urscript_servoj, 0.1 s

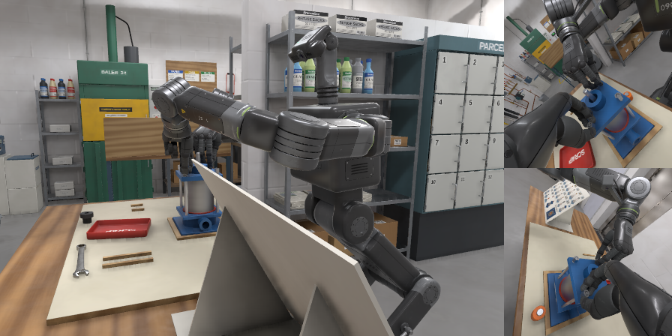R joints 86 41 -61 128 76 -77 34, 393 -46 185, 6 8 -100, 63 77 9, 6, tips 14 36 123, 24 57 125, 6 57 124, -10 41 57, -22 41 53. L joints 95 31 -74 83 121 -79 -51, 481 45 187, -2 -10 -99, 23 97 -10, 5, tips 15 -38 124, 24 -57 126, 6 -58 125, -10 -41 58, -21 -40 53. Torso joints 245. Base. Camera 647 971 343, -35 -92 -16, -93 36 1
servoj([1.5050, 0.7221, -1.0626, 2.2332, 1.3187, -1.3441, 0.5956]) # right
rq_move(239) # right
set_thumb([0.014, 0.036, 0.123]) # right
set_index([0.024, 0.057, 0.125]) # right
set_middle([0.006, 0.057, 0.124]) # right
set_ring([-0.010, 0.041, 0.057]) # right
set_little([-0.022, 0.041, 0.053]) # right
servoj([1.6604, 0.5455, -1.2889, 1.4430, 2.1165, -1.3747, -0.8844]) # left
rq_move(242) # left
set_thumb([0.015, -0.038, 0.124]) # left
set_index([0.024, -0.057, 0.126]) # left
set_middle([0.006, -0.058, 0.125]) # left
set_ring([-0.010, -0.041, 0.058]) # left
set_little([-0.021, -0.040, 0.053]) # left
set_torso([0.245])
set_base([0.000, 0.000, 0.0000])

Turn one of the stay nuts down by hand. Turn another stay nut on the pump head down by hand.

servoj([1.6003, 0.5737, -1.1623, 2.3198, 1.0642, -1.6887, 1.2382]) # right
rq_move(255) # right
set_thumb([0.017, 0.044, 0.121]) # right
set_index([0.023, 0.051, 0.123]) # right
set_middle([0.006, 0.054, 0.123]) # right
set_little([-0.022, 0.042, 0.051]) # right
servoj([1.6710, 0.3360, -1.2762, 1.1121, 2.2122, -1.7640, -1.3714]) # left
rq_move(255) # left
set_thumb([0.017, -0.048, 0.120]) # left
set_index([0.023, -0.051, 0.123]) # left
set_middle([0.006, -0.054, 0.123]) # left
set_ring([-0.010, -0.042, 0.057]) # left
set_little([-0.021, -0.041, 0.051]) # left
set_base([0.000, 0.000, 0.0004])
